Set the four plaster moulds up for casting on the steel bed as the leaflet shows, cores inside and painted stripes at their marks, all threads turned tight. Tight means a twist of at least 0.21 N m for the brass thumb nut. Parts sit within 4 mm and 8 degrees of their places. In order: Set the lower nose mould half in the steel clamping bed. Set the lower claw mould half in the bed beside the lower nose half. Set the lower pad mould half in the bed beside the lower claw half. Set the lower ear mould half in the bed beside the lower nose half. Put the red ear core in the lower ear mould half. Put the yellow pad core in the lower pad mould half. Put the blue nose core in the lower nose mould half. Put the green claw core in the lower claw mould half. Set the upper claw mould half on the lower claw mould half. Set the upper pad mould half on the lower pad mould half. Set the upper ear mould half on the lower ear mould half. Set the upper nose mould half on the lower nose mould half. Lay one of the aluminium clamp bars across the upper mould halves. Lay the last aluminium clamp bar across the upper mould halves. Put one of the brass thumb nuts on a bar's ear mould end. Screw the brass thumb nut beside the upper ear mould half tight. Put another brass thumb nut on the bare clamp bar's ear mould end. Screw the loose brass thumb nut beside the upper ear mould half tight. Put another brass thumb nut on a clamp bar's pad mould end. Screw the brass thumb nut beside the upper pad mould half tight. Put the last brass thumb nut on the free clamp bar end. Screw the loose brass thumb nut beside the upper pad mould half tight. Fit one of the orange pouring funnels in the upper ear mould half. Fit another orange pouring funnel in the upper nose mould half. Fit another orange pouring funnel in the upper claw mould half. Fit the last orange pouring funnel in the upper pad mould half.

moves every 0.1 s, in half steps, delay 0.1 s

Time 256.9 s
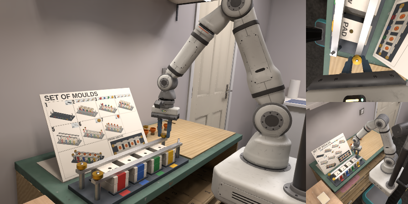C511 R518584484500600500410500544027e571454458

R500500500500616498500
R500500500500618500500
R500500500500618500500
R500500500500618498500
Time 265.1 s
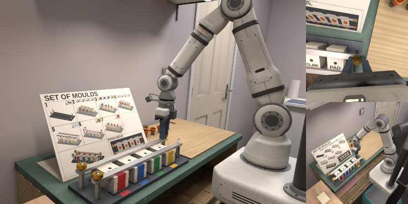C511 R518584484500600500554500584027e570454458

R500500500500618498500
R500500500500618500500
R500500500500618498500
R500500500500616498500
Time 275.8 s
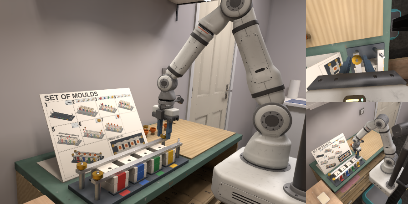C511 R518585484500600500579500439037e570454458

R500500500500380500500
R500500500500380500500
R500500500498380500500
R500500500498380500500
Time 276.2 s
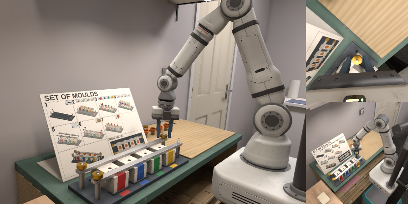C511 R518585484500600500598500522037e570454458

R500498500500378500500
R500498500500378500500
R500500500500380500500
R500500500500380500500
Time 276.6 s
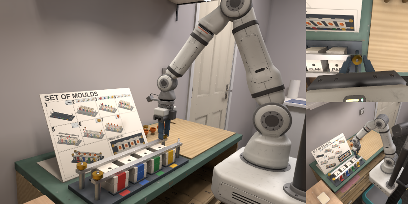C511 R518584484501600500546500589037e570454458

R502500500500380500500
R502500500500378500500
R500500500500404500500
R500500500500452500500
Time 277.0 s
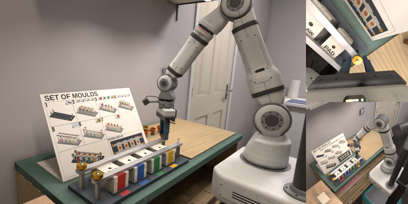C511 R518585484501600500461500592037e570454458

hold
hold
hold
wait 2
R500500500
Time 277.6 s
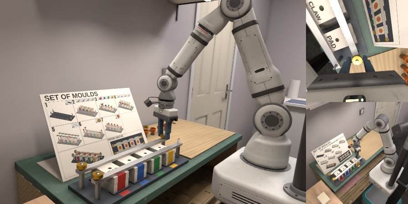C511 R518585484501600500443500582037e570454458

hold
hold
R500500500500500500485
hold
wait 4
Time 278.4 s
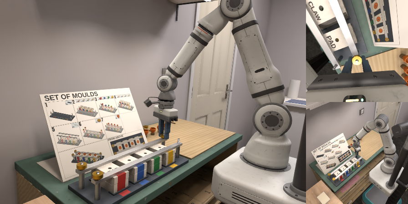C511 R518585484501600500443500582027e570454458

R500500500500522500494
R500500500500564500500
R500500500500596500500
R500500500500606500500
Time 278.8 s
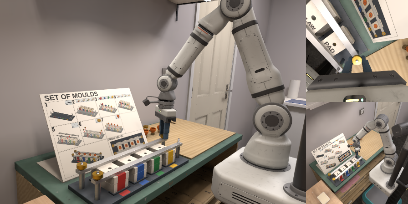C511 R518585484501600500469500595027e570454458

R500500500500608500500
R500500500500608500500
R500500500500608500500
R500500500500608500500
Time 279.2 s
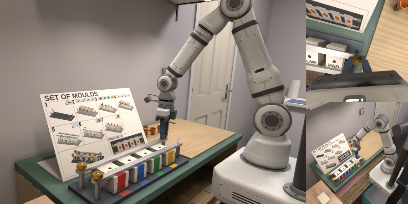C511 R518585484500600500545500589027e570454459

R500500500500608500500
R500500500500608500500
R500500500500608498500
R500500500500608498500
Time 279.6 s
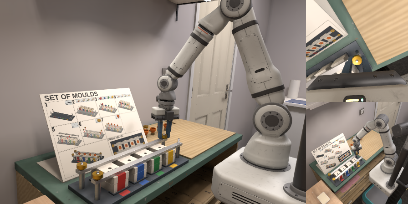C511 R518585484500600500595500532027e570454459

R500500500500608498500
R500500500500608498500
R500500500500600498500
R500500500500586498500
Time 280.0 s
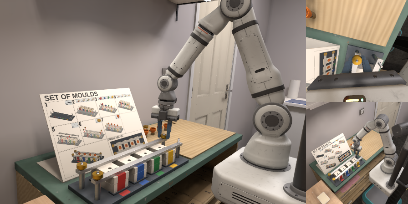C511 R518585484500600500590500456027e570454459

R500500500500570498500
R500500500500556498500
R500500500500546500500
R500500500500536500500
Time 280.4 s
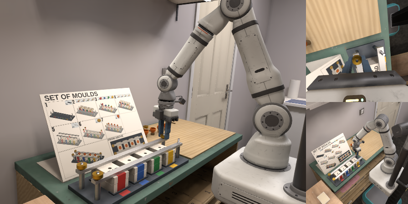C511 R518585484500600500560500420027e570454459

R500500500500526500500
hold
hold
R500500500500504500500
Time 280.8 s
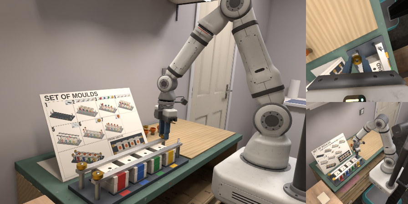C511 R518585484500600500549500413027e570454459

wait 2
R500500500500504500510
R500500500500504500508
R500500500500502500500
hold
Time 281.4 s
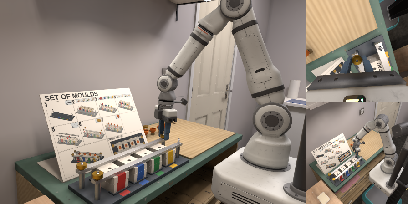C511 R518585484500600500548500412037e570454459

R500486500
R500466502500498500500
R496452520500482502500
R488452549500454504500
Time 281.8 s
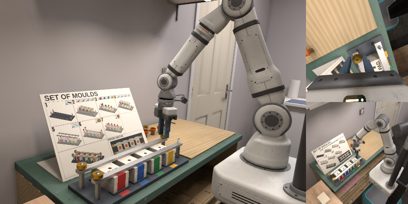C511 R518582484500600500548500412035e572453457

R482466573499430508500
R479482586499418508500
R478496588501414508500
R476502590503412510500
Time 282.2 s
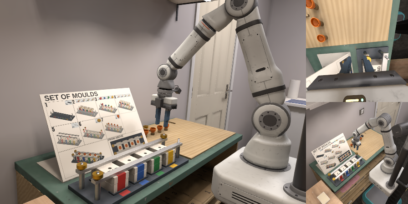C511 R515574497496600498581502441035e574453461

R476508588505412512500
R478510588507414513500
R478514588509414511500
R476516590509412511500
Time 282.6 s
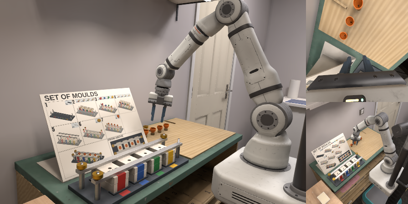C511 R510576516489599496599511500035e570458472

R476518590511412513500
R478520588513414513500
R479522586515414513500
R476526588515414513500
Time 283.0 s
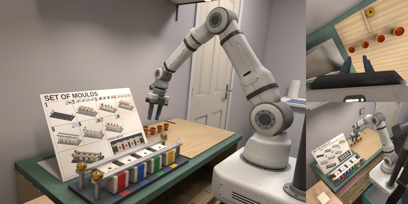C511 R505579535483598495579517559035e565465484

R476528590515414513500
R478530590517414515500
R479534586519418516500
R479538583521420516500
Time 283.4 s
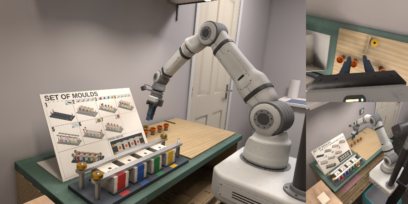C511 R500585554477597493528514595035e561476498

R482540571519432512500
R488538551513450509500
R493528530507470507500
R497516514
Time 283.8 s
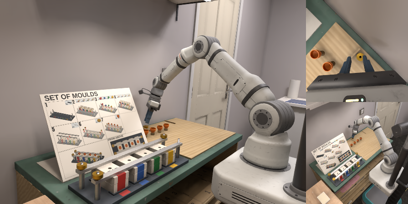C511 R497593568473596492479503598035e558489508

R498508504504496502500
hold
R500500498500500500500
hold
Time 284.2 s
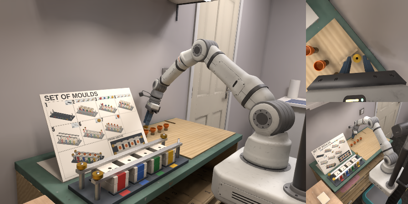C511 R496596570471595492473500596035e558491510

hold
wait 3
R500502500500496502500
R502504500497488506500
R502506500497482512500
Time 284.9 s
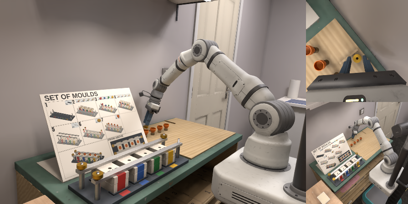C511 R496596570471595491471500596035e558491510

R502506500497480514500
R502508500497482512500
R500508500
R500510500
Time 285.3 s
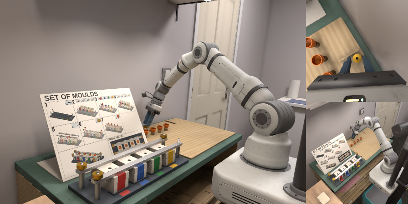C511 R497597570464592485459499591035e559493513

R500510498
R500510500
R500510500
R500508500
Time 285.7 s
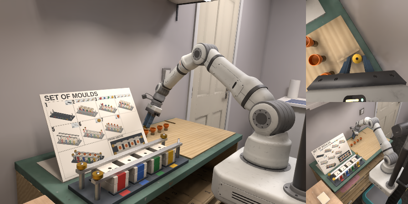C511 R497600570464592484459500591035e559495514

hold
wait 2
R500498500500500500487
hold
hold
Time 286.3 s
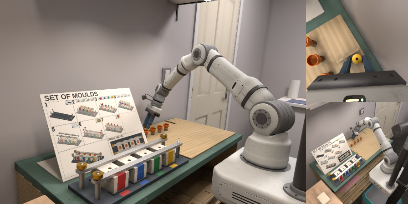C511 R497600570464592484459499591035e559495514

hold
hold
R500500500500500500493
R502486498
R503464494500498500500
